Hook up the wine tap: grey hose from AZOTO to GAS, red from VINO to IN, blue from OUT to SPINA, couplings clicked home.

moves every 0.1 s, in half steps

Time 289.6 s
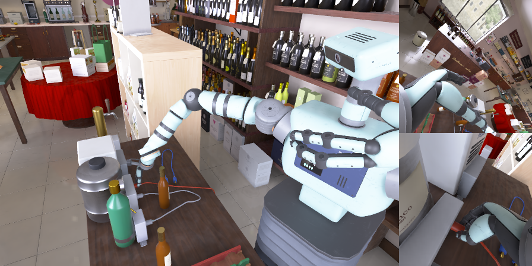C530 R434696461482591461470532590010t512528604i518551605m503549606e499597476 L540535314451504587578458545081t513510603i518411604m503411605e634574275

hold
hold
hold
Rt501522491i499486495
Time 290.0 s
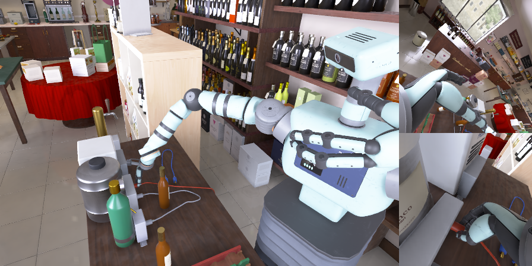C530 R434696461482591461470532590010t512528604i518551605m503549606e499597476 L540535314451504587578458545081t513510603i518411604m503411605e634574275

hold
hold
hold
hold
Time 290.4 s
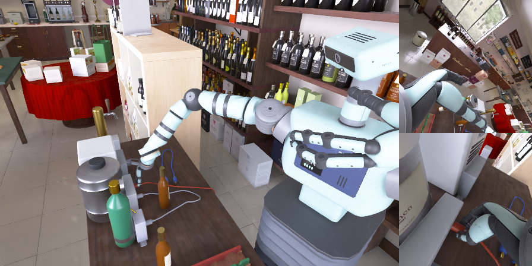C530 R434696461482591461470532590010t511528604i518551606m503549606e499597476 L540535314451504587578458545081t513510603i518411604m503411605e634574275

hold
hold
hold
hold
